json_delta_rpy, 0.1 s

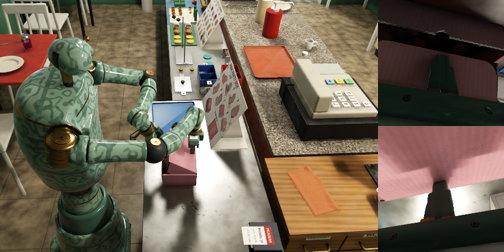R 542 17 920, 0 -1 -100, 7 100 -1, 0. L 413 28 934, 53 -5 -85, 8 100 -1, 0. Base. Camera 384 -1093 2045, 9 75 -66, 99 -10 3

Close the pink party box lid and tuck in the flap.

{"right": {"position": {"x": -0.8, "y": 0.0, "z": -2.1}}, "left": {"position": {"x": -2.2, "y": 0.2, "z": -4.4}}}
